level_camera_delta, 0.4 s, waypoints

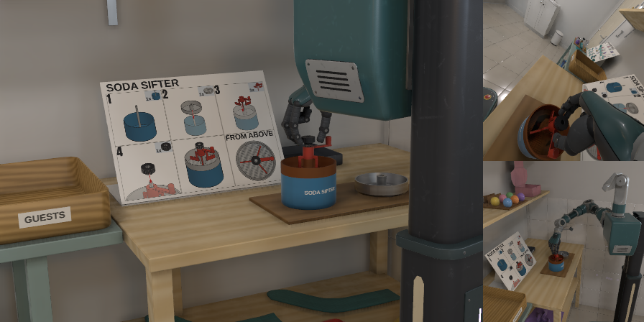R 137 313 1516, 0 100 0, -97 0 -25, 35, tips 15 22 124, 23 71 125, 6 72 125, -10 40 66, -21 39 59. Base. Camera 466, -1 23 97, 100 3 0

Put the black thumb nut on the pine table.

R499500498500566501501t500500500i500500500m500500500r500500500l500500500 B500500500
